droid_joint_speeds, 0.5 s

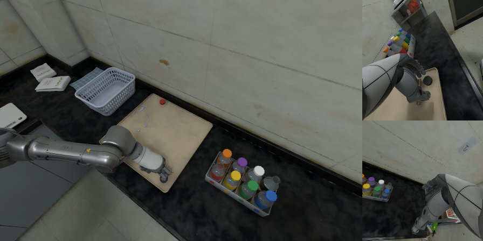R joints 81 56 -44 100 -113 96 -126, 631 -151 1206, 0 0 -100, 100 0 0, 104, tips 9 -10 133, 25 112 135, 7 113 135, -11 113 131. L joints 5 64 -27 124 62 -51 -9, 482 324 812, 0 0 -100, -63 77 1, 49, tips 13 -18 134, 26 -83 135, 7 -83 135, -11 -43 71. Torso joints 746. Base. Camera 451 71 1470, 33 50 -80, 81 -58 -3

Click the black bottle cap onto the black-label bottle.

[0.00, 0.00, 0.00, 0.00, 0.00, 0.00, 0.00, 0.00, 0.000, 0.000, 0.000, 0.000, 0.000, 0.000, 0.000, 0.000, 0.000, 0.000, 0.000, 0.000, -0.05, -0.08, -0.03, -0.10, -0.03, 0.06, -0.11, 0.53, 0.000, 0.000, 0.000, 0.000, 0.000, 0.000, 0.000, 0.000, 0.000, 0.000, 0.000, 0.000, 0.000, 0.000, 0.000, 0.000]
